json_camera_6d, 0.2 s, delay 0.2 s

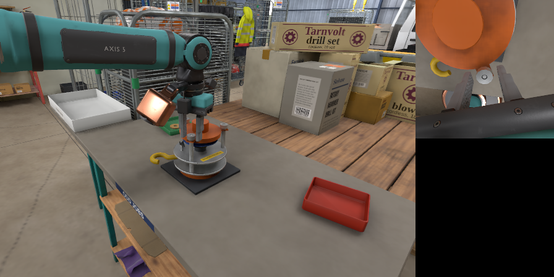R -47 -11 684, -2 90 44, 89 21 -39, 40. Base. Camera 454, 2 -90 -43
{"arm": {"position": [-0.047, -0.011, 0.684], "rotation": [0.445, -0.380, 0.811, 0.895, 0.214, -0.391], "gripper": 0.040}, "base": [0.000, 0.000, 0.000]}

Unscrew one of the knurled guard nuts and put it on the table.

{"arm": {"position": [-0.048, -0.008, 0.686], "rotation": [0.371, -0.395, 0.840, 0.928, 0.183, -0.324], "gripper": 0.013}, "base": [0.000, 0.000, 0.000]}
